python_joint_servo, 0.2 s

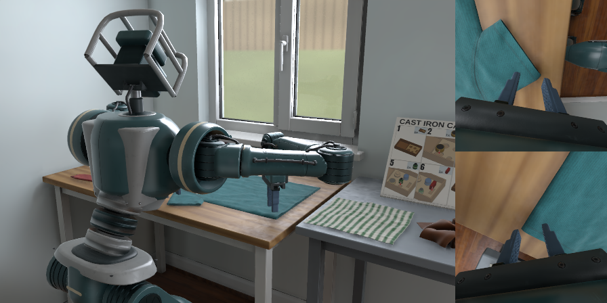R joints 86 62 -89 125 -93 89 -73, 368 -234 803, 0 0 -100, 70 72 0, 39. L joints 97 40 -100 140 89 -82 -5, 270 118 805, 0 0 -100, -97 25 0, 40. Torso joints 253. Base. Camera -718 -851 1291, 78 57 -24, 59 -81 -1
right.servo_j([1.494, 1.076, -1.545, 2.178, -1.628, 1.555, -1.267])
right.gripper.move(0.039)
left.servo_j([1.689, 0.704, -1.753, 2.442, 1.547, -1.432, -0.092])
left.gripper.move(0.040)
torso.move(0.253)
base.move(0.000, 0.000, 0.000)

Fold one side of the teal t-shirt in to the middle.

right.servo_j([1.477, 1.071, -1.555, 2.169, -1.652, 1.541, -1.266])
left.servo_j([1.669, 0.701, -1.770, 2.431, 1.516, -1.423, -0.096])
